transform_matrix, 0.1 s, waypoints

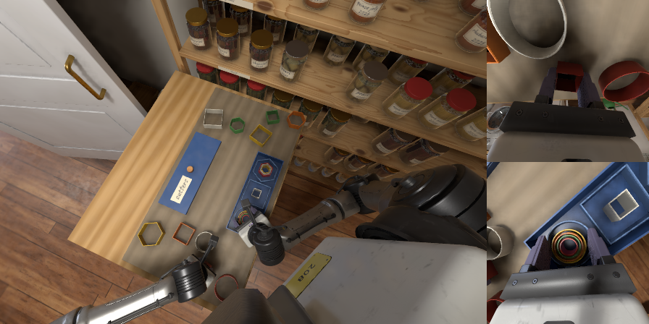R 223 -68 57, 57 -5 -82, -8 -100 0, 62. L 201 143 44, 0 1 -100, -98 -17 0, 38. Base. Camera 199 -35 796, 23 -21 -95, -67 -74 0
right matrix: 0.817 -0.083 0.570 0.223 -0.069 -0.997 -0.046 -0.068 0.572 -0.001 -0.820 0.057; gripper: 0.062
left matrix: 0.175 -0.985 -0.003 0.201 -0.985 -0.175 0.005 0.143 -0.005 0.002 -1.000 0.044; gripper: 0.038
base: 0.000 0.000 0.000

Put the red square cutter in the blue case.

right matrix: 0.818 -0.083 0.570 0.223 -0.070 -0.997 -0.044 -0.068 0.571 -0.004 -0.821 0.077
left matrix: 0.186 -0.983 -0.003 0.201 -0.983 -0.186 0.005 0.143 -0.005 0.002 -1.000 0.060; gripper: 0.025
base: 0.000 0.000 -0.001
